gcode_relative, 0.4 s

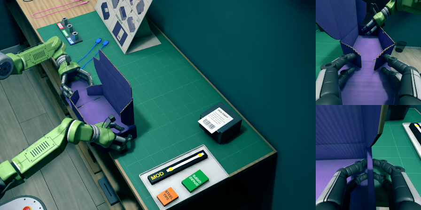R 579 -133 830, 76 3 -65, 3 -100 0, 4, tips 19 -6 146, 18 14 145, -18 14 145, -18 -7 142. L 534 172 833, 5 -95 -29, -100 -5 0, 64, tips 18 42 147, 18 -38 146, -18 -42 147, -18 41 146. Base. Camera 204 -1009 2033, 35 58 -73, 86 -51 0

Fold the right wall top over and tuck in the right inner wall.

T1 G91 G1 X0.0 Y0.0 Z0.0 A0.0 B0.0 C0.0 S0.0
T2 G91 G1 X1.1 Y-30.2 Z-0.4 A0.0 B0.0 C0.0 S78.4
T2 M100 (thumb) 0.0 2.3 -0.1
T2 M100 (index) 0.0 -6.8 0.1
T2 M100 (middle) 0.0 -1.9 0.0
T2 M100 (ring) 0.0 2.0 0.0
